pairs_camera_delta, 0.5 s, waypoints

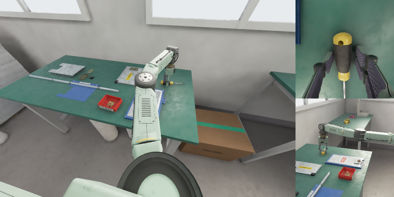R 159 -138 829, 0 68 73, 3 -73 68, 46. Base. Head 13 47. Camera 531, 0 -68 -73

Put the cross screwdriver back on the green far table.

position x=+0 y=-19 z=-22 grip=+24 | base forward=+0 left=+0 turn_left=+0.0
